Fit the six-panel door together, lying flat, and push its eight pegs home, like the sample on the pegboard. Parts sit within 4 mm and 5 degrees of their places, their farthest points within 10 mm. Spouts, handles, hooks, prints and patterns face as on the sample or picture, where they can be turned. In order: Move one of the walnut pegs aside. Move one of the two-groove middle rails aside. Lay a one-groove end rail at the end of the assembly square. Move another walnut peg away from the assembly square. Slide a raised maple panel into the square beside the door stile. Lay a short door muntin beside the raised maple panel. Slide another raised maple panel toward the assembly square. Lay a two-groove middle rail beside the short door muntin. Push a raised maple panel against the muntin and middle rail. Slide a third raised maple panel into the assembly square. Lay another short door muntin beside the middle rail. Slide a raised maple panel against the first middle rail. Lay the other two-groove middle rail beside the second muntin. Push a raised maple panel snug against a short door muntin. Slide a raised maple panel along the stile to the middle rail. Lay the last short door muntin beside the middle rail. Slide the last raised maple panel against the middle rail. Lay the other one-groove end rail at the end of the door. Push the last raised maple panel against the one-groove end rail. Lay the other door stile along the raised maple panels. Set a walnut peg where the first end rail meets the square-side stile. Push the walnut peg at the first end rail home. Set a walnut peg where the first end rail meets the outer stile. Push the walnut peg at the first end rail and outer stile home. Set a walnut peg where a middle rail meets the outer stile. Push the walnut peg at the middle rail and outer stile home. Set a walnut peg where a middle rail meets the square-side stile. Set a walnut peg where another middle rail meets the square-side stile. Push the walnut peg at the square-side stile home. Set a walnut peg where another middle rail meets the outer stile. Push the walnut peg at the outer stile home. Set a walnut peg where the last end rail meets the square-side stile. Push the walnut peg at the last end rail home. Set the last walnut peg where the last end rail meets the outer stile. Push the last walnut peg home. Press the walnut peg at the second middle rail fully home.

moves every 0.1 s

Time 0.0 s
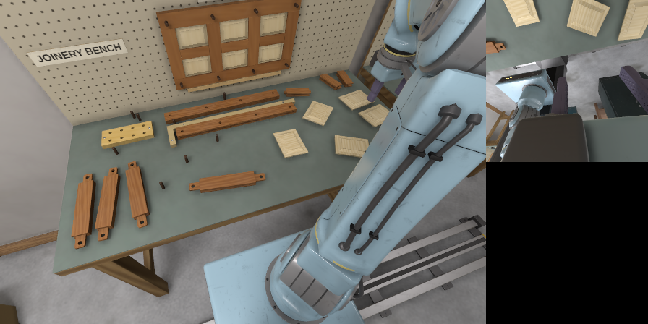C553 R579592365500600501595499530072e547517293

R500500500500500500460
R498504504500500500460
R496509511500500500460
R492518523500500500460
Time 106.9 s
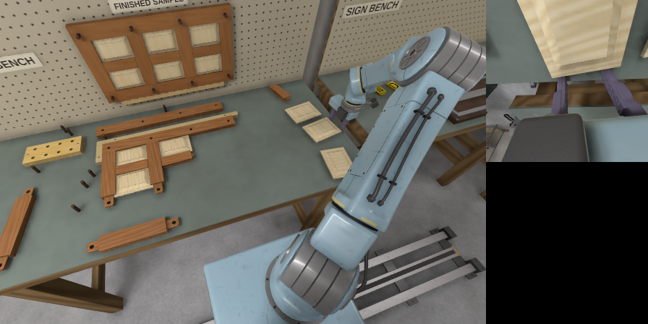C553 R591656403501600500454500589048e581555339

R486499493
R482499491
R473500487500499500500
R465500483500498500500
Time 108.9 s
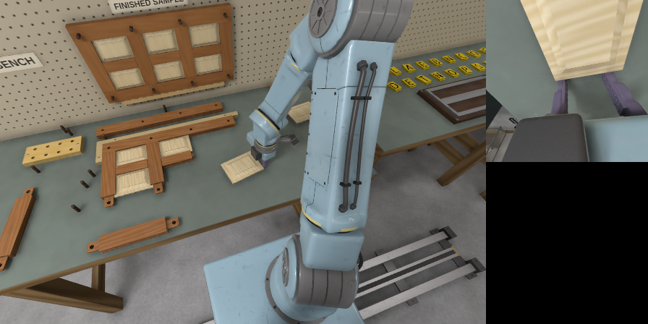C553 R516656361501600501451500587048e533532330

R463500477499504500500
R466500479500504501500
R472500484500504500500
R478500487500503500500
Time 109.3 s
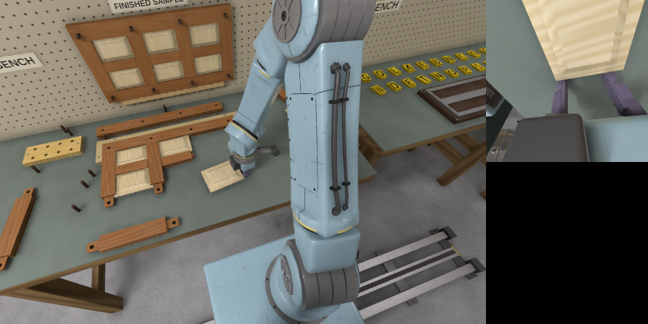C553 R499656351501600501457500590048e521530327

R483500491500502500500
R485500491500502500500
R482500490500503500500
R477500488500504500500
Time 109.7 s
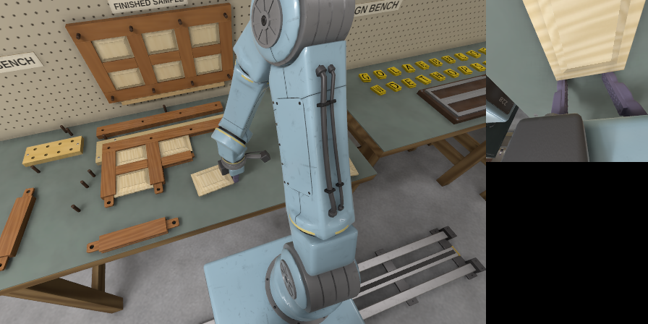C553 R491656347501600501461500592048e514530325

R471500486500505500500
R467500484500506500500
R470500485500505500500
R475500488500503500500
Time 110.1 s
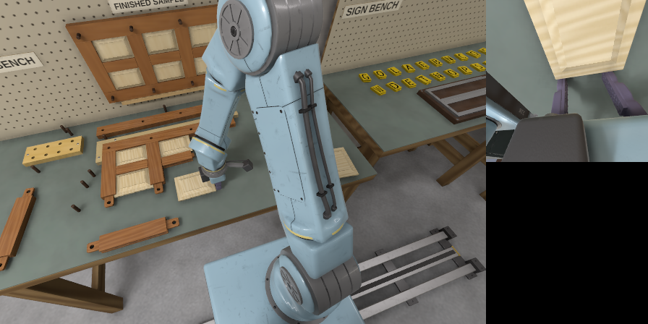C553 R480656341501600501467500594048e505531321

R479500492500502500500
R483500495
R491501497
hold
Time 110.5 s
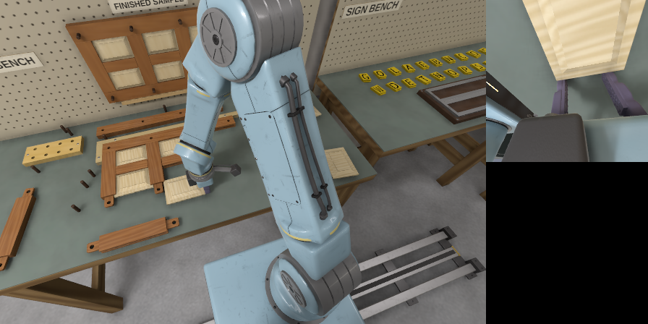C553 R471656338501600501470500595048e500531320

R500500500
hold
R500498501500500501508
R501492501
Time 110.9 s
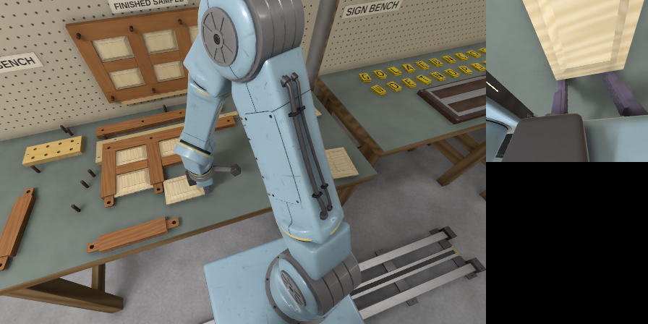C553 R471656338500600501470499595053e501531320

R502484500
R499478497
R493477492
R483486482
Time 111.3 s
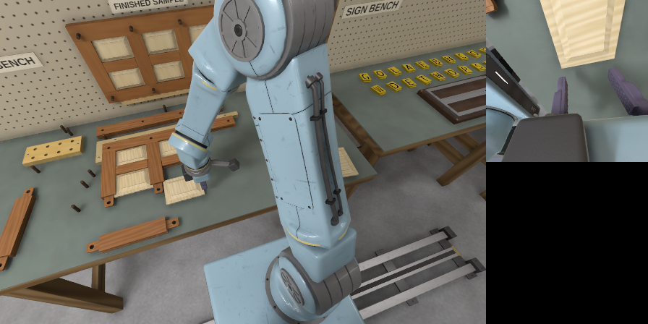C553 R469647336500600501470499595056e506527315

R473495472
R465499464
R462500459
R460501458
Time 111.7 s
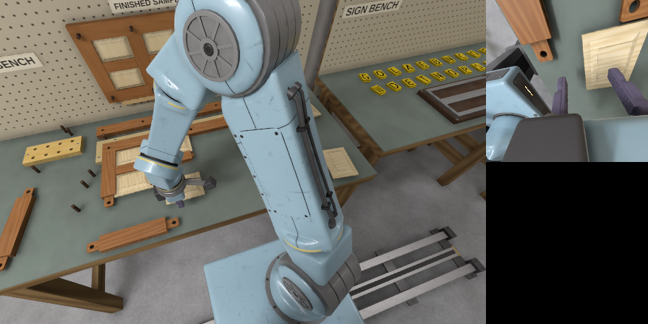C553 R453646320500600501470499595056e498526308

R460501459
R462501461
R466501465
R476504474
